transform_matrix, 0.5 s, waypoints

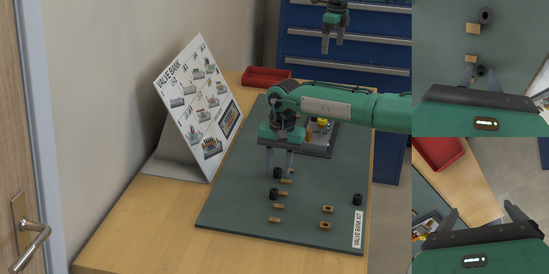R 704 -51 151, 0 0 -100, 0 -100 0, 110. L 533 623 34, 0 0 -100, 95 30 0, 36. Base. Camera -92 1880 837, 50 -74 -46, -82 -57 2
right matrix: 1.000 0.000 -0.002 0.704 0.000 -1.000 -0.002 -0.051 -0.002 0.002 -1.000 0.151; gripper: 0.110
left matrix: -0.300 0.954 0.002 0.533 0.954 0.300 -0.004 0.623 -0.004 0.001 -1.000 0.034; gripper: 0.036
base: 0.000 0.000 0.000

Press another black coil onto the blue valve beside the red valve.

right matrix: 1.000 0.000 -0.002 0.704 0.000 -1.000 -0.003 -0.051 -0.002 0.003 -1.000 0.151
left matrix: -0.300 0.954 0.003 0.534 0.954 0.300 -0.003 0.623 -0.004 0.002 -1.000 0.040; gripper: 0.000
